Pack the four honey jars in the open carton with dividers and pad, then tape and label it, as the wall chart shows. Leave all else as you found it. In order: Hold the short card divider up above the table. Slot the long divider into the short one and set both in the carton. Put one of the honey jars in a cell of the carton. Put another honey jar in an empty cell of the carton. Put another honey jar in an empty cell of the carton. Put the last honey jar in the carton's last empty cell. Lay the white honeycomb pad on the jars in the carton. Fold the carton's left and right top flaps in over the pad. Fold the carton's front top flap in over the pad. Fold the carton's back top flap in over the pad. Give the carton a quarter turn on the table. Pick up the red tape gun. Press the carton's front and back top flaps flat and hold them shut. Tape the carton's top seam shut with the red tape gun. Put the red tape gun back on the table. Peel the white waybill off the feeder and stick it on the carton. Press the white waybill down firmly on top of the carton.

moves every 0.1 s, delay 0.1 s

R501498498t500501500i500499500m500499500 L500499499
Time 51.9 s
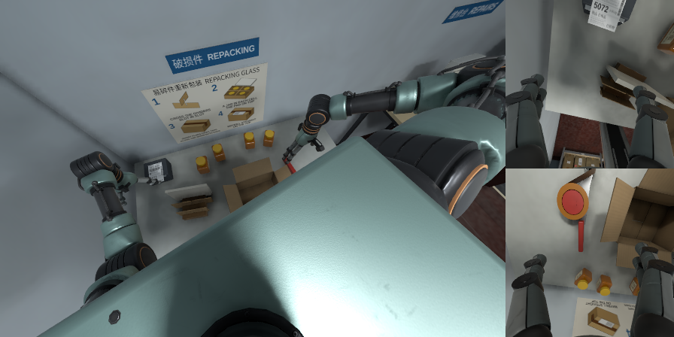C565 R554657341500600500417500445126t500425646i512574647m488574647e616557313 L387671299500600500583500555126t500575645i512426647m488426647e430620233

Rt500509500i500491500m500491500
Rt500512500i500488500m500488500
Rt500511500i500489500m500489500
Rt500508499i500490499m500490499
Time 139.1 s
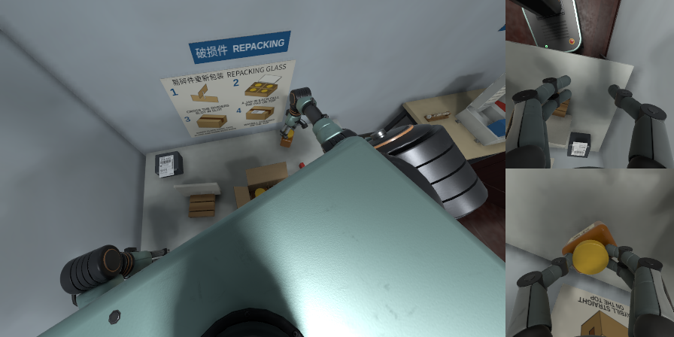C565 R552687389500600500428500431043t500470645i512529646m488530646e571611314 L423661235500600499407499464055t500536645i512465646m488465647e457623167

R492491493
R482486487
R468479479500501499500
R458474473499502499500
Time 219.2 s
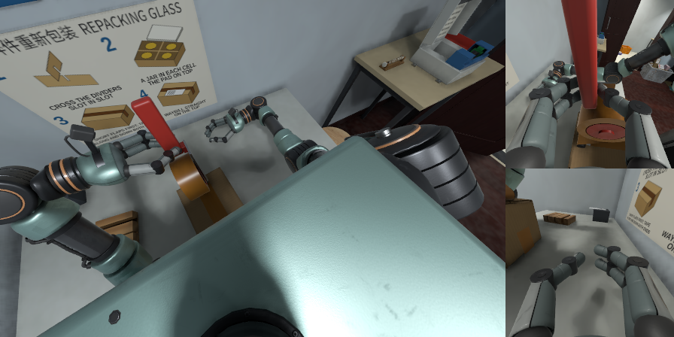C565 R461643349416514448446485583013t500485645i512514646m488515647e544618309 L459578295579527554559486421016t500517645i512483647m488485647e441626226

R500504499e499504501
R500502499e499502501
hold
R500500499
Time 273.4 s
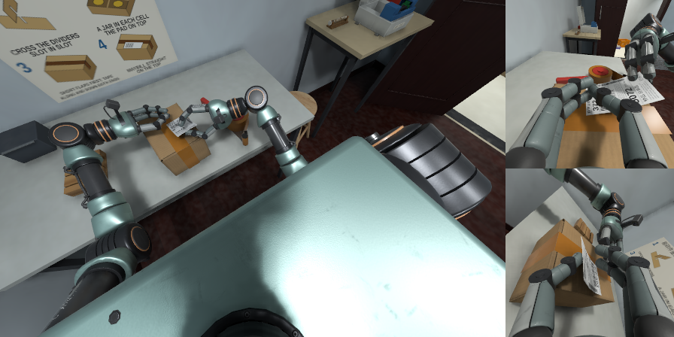C565 R451608333406521473468417546015t500483645i512515646m488516647e548627289 L430609345576524561562500422000t500506645i512497646m488497646e427613244

hold
hold
R500500499 L494498499
Rt500504500i500496500m500495500 L487497498
Rt500505500 L477495498
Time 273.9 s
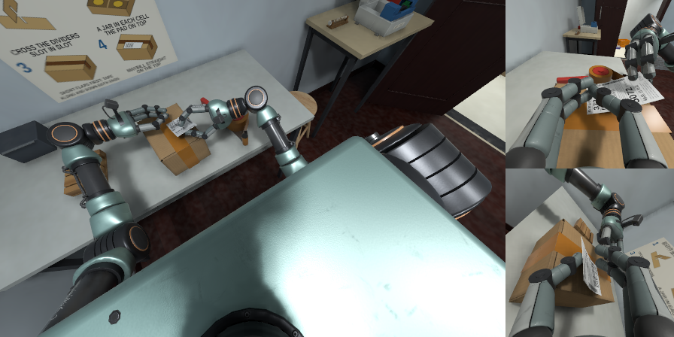C565 R451609333406521473468417546015t500483645i512515646m488516647e548627289 L428608345576524561562500422000t500506645i512497646m488497646e426612244

R500499499i500495500m500494500 L472494497
Rt500505500i500495500m500494500 L470493497
R500498499t500505500i500495500m500494500 L471494497
R500495500t500505500i500495500m500494500 L479495498
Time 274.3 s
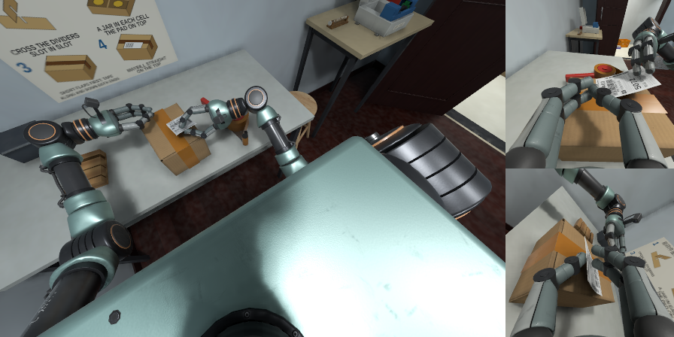C565 R451609333406521473468417547002t500490645i512509647m488508647e548627289 L415606344576524560562500422000t500506645i512497646m488497646e416606245

R500491501t500505500i500495500 L487496499
R499485502t500502499i500499499m500498499 L494497499
R496480504t500505497i500497498m500496497
R491479508t500508495i500495497m500493496
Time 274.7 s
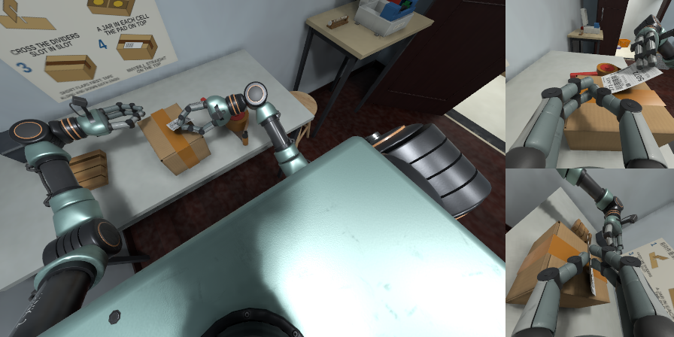C565 R450603334406521473468417546000t500492646i512508647m488506647e546626292 L411605344576524560562500422000t500506645i512497646m488497646e413604245

R487481512m500494497
R483486516i500493497m500493497
R481488518
R482490517t500507497
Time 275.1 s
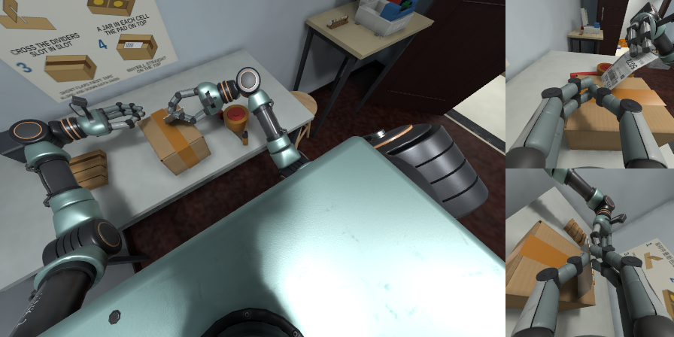C565 R443597340406521472468417546000t500492645i512507646m488505646e537622298 L411605344576524561562500422000t500506645i512497646m488497646e414604245

R485492515i500494498
R489494510
R493496506
R497498503m500494498
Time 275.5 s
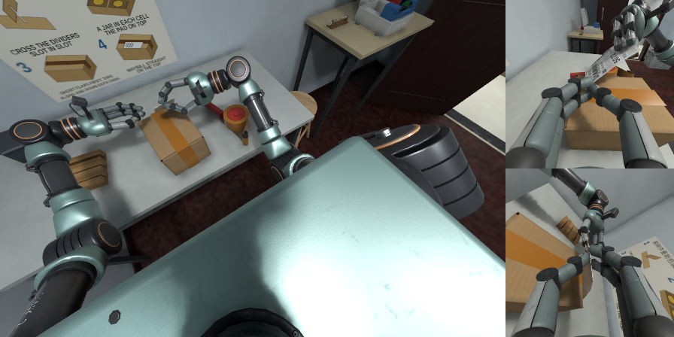C565 R437595345406521472468417546000t500492645i512506646m488505646e532619302 L411605344576524561562500422000t500506645i512497646m488497646e414604245

L501499499
hold
hold
R501504497502502502500
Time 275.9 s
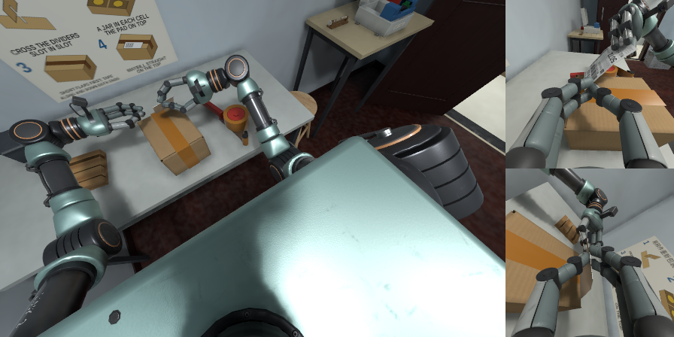C565 R437595346406521473468417546000t500492645i512506646m488505647e531619303 L411605344576524561562500422000t500506645i512497646m488497646e414604245

R502510496503504504500 L502499499
R503515495503503505500 L505500501
R503516495502502503500 L509501503
R505517493501501502500 L516503507
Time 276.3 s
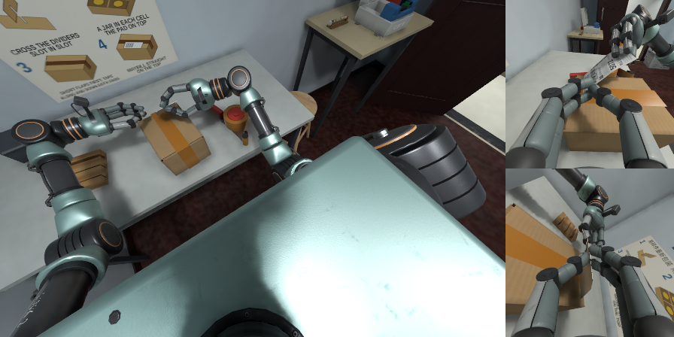C565 R438601344404517477474414544000t500492645i512506646m488505647e534622297 L413606345576524561562500422000t500506645i512497646m488497646e415605246

R507514491 L521504509
R507513491 L522504510
R506511494 L520504509
R503509496 L515503507
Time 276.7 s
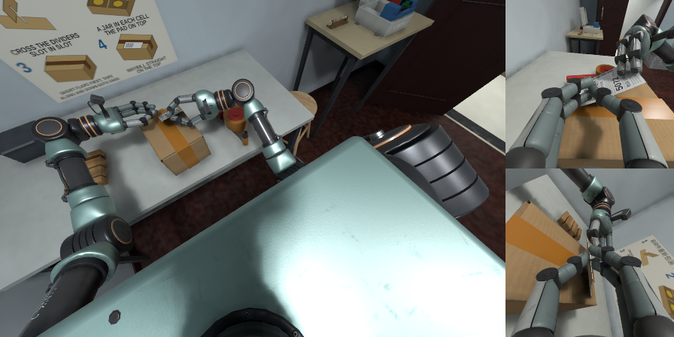C565 R440606341404516478475414544000t500492645i512506646m488505647e538625292 L421608349576524561562500422000t500506645i512497646m488497646e420606248

R502506498 L510502504
hold
R500500499
hold
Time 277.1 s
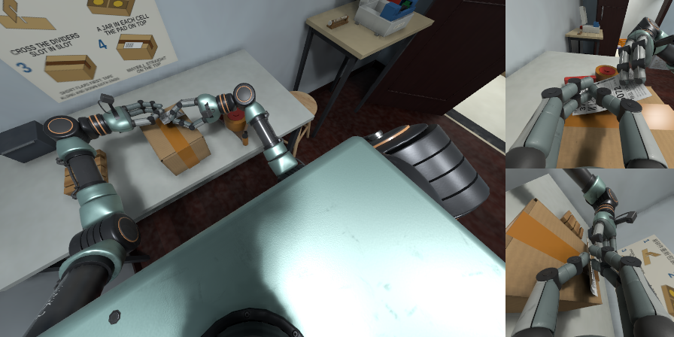C565 R441608341404516478475414544000t500492645i512506646m488505647e539625291 L424609350576524560562500422000t500506645i512497646m488497646e422607249

hold
R501499499 L504501501
L507503502
L511507504
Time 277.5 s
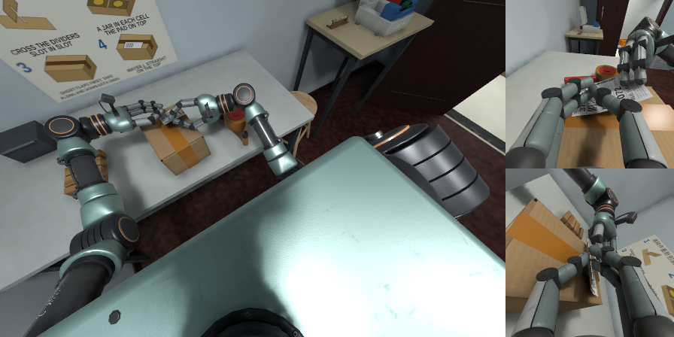C565 R440608341404516478475414544000t500492645i512506646m488505647e539625291 L425610351576524561562500422000t500506645i512497646m488497646e423607249

L512509505
L509510503
L504509501
L501508499
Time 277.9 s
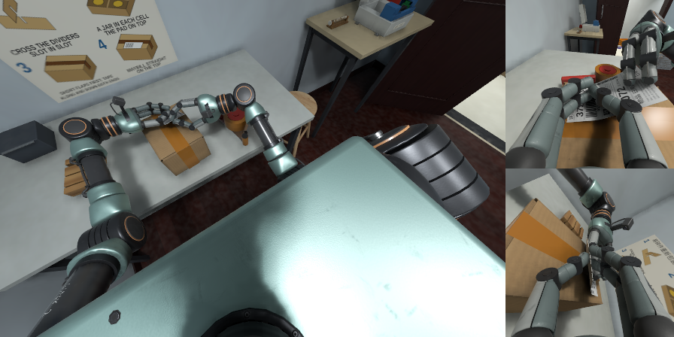C565 R440608341404516478475414544000t500492645i512506646m488505647e538625291 L428614353576524560562500422000t500506645i512497646m488497646e425608250

L501507499t500495498i500504498m500503498
L500507499t500494497i500505497m500504498
L500507499t500493497m500505498
Ri500493497m500497499 Li500505498
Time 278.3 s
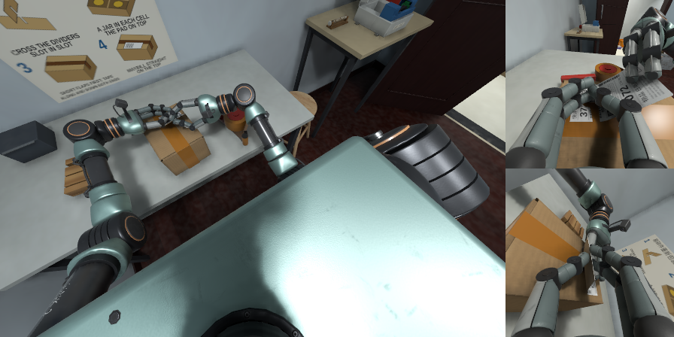C565 R440609341404516478475414545000t500492645i512507647m488504646e538625292 L428615353576523561562500422000t500505644i512498645m488499645e425607250

Rt500506498i500494498m500498499
Rt500502499i500498499m500499499
Rt500499500i500501500m500501500
Rt500498500i500502500m500502500
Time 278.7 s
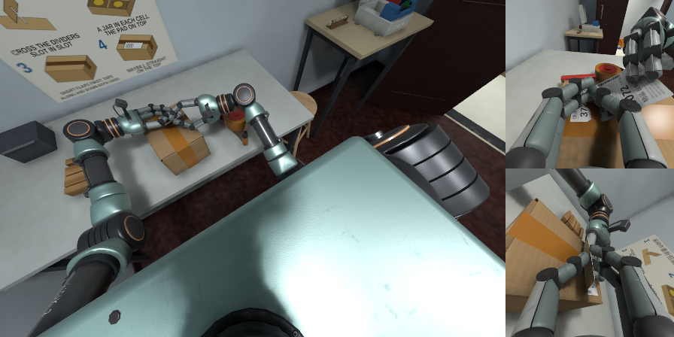C565 R440608341404516478475414544000t500491645i512508647m488504646e538625292 L428615353576523561562500422000t500505644i512498646m488499645e425607250

Rt500497500i500504500m500504500
Rt500496500i500505500m500505500
Rt500492500i500506500m500510500
Rt500491501
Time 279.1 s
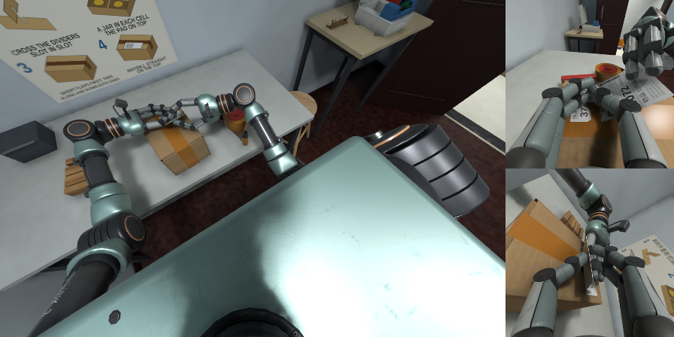C565 R440608341404516478475414544007t500487645i512513647m488509646e538625292 L428615353576523561562500422000t500505644i512498646m488499645e425607250

Rt500491501i500503500
Rt500493501
hold
hold
